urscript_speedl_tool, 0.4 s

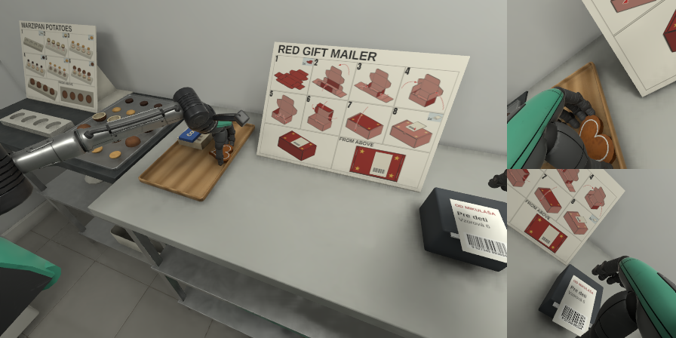R 344 282 190, 6 99 14, 37 -15 92, 96, tips 15 -12 123, 21 106 124, 4 106 125, -13 107 122, -28 103 103. L -96 427 532, 0 100 1, -24 1 -97, 69, tips 15 -1 124, 21 -84 125, 3 -85 125, -13 -80 122, -28 -81 109. Base. Head 22 38. Camera 1325, -3 69 73, 100 4 0

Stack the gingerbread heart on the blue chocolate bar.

speedl(in_tool([0.000, 0.000, 0.000, 0.00, 0.00, 0.00]), a=5) # right
rq_move(0) # right
set_thumb([0.000, 0.000, 0.000]) # right
set_index([0.000, 0.000, 0.000]) # right
set_middle([0.000, 0.000, 0.000]) # right
set_ring([0.000, 0.000, 0.000]) # right
set_little([0.000, 0.000, 0.000]) # right
speedl(in_tool([-0.001, 0.000, -0.086, 0.00, 0.00, 0.00]), a=5) # left
rq_move(112) # left
set_thumb([0.000, 0.000, 0.000]) # left
set_index([0.000, 0.000, 0.000]) # left
set_middle([0.000, 0.000, 0.000]) # left
set_ring([0.000, 0.000, 0.000]) # left
set_little([0.000, 0.000, 0.000]) # left
set_base([0.000, 0.000, 0.000])
set_head([0.00, 0.00])
